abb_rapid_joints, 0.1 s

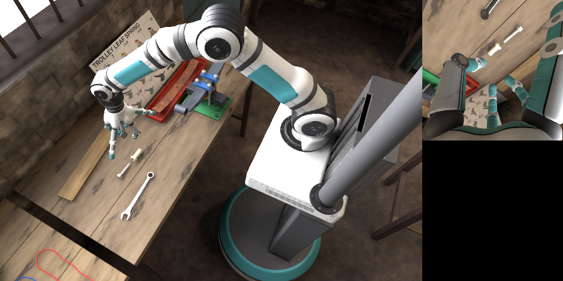R joints -18 43 85 -1 53 26, 643 189 1039, -1 -1 -100, 99 -12 0, 51, tips 0 -34 147, 113 -36 129, 19 27 147, -20 27 147, -112 -36 129. Torso joints 811. Base. Camera 94 580 1923, 24 -47 -85, -89 -45 0
MoveAbsJ [-18.0,43.2,84.7,-0.6,52.5,25.5], vmax, fine, tool0;
g_MoveTo 51.2;
Set_thumb [0.0,-33.9,146.9];
Set_index [112.9,-36.3,128.9];
Set_middle [19.5,27.1,147.0];
Set_ring [-19.7,27.2,146.8];
Set_little [-112.3,-36.3,129.4];
Set_torso [811.5];
Set_base [0.0,0.0,0.0];

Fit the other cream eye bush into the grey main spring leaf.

MoveAbsJ [-18.7,49.6,83.1,-0.2,47.2,27.7], vmax, fine, tool0;
g_MoveTo 50.9;
Set_index [113.4,-36.8,128.2];
Set_middle [19.6,27.4,147.0];
Set_ring [-19.8,27.2,146.8];
Set_little [-112.4,-36.3,129.3];
Set_base [0.0,0.1,0.0];
